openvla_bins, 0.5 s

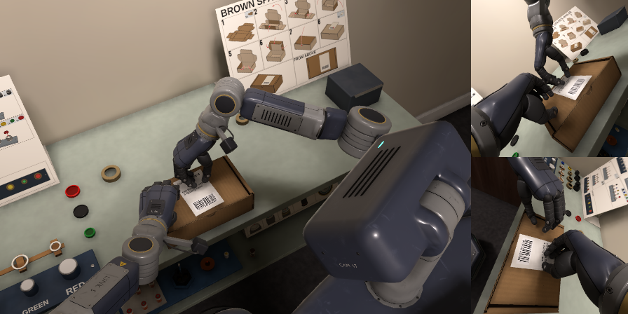R -88 55 1106, 16 67 73, -96 28 -4, 14, tips 15 33 124, 21 61 126, 3 63 126, -13 61 122, -27 63 109. L -141 112 1055, 5 19 98, -4 98 -19, 25, tips 15 -28 124, 21 -68 125, 4 -68 125, -13 -68 121, -28 -70 109. Base. Camera 1758, -2 -65 -76

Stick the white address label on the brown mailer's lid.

143 150 110 138 127 129 49 128 128 128 128 128 128 129 127 128 128 128 128 128 128 128 128 128 128 128 128 128 87 128 130 128 128 128 128 128 128 128 128 128 128 128 128 128 128 128 128
